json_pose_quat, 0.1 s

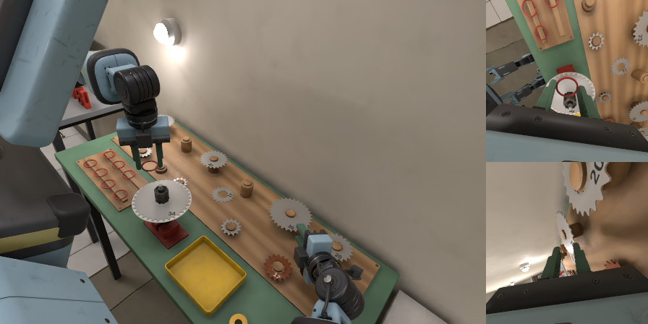R 601 -300 79, 59 72 -37, -24 -29 -93, 24. L 403 62 190, 1 -1 -100, 86 -52 1, 41. Base. Camera 139 -455 652, 61 49 -62, 69 -72 10
{"right": {"position": [0.601, -0.300, 0.079], "rotation": [0.528, -0.779, 0.280, -0.188], "gripper": 0.024}, "left": {"position": [0.403, 0.062, 0.190], "rotation": [0.005, 0.871, 0.491, 0.000], "gripper": 0.041}, "base": [0.000, 0.000, 0.000]}

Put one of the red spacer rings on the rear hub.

{"left": {"position": [0.397, 0.028, 0.194], "rotation": [0.005, 0.903, 0.429, 0.000], "gripper": 0.028}}
